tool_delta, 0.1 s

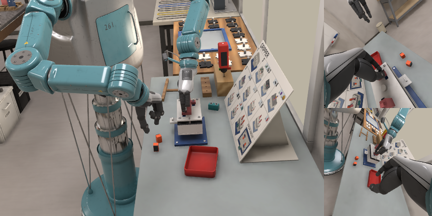R -81 582 892, 0 100 1, 56 -1 83, 19, tips 15 23 124, 15 70 125, 7 44 74. L 20 663 1119, -8 100 3, 3 -3 100, 1, tips 16 -35 125, 16 -59 125, 7 -44 69. Base. Camera 1599, -4 51 86, 100 9 0

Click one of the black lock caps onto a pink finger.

R500500500500500500501t500501500i500500500m500500500 L500501498500500500499t500495499i500504499m500500500
